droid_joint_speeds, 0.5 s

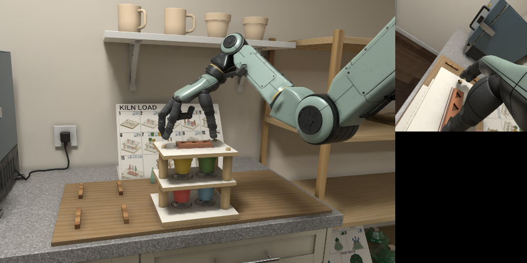R joints 46 37 84 36 -103 -56, 593 -354 240, 1 1 -100, 92 40 1, 114, tips 19 -11 148, 31 121 151, 8 124 150, -14 48 79. Torso joints 825. Base. Camera 382 491 426, 21 -96 -20, -97 -22 4

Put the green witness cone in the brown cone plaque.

[-0.49, -0.25, 0.49, -0.73, 0.32, 1.24, 0.01, 0.000, 0.000, 0.000, 0.000, 0.000, 0.000, 0.000, 0.000, 0.000, 0.000, 0.000, 0.000, 0.000, 0.000, 0.000, 0.000]
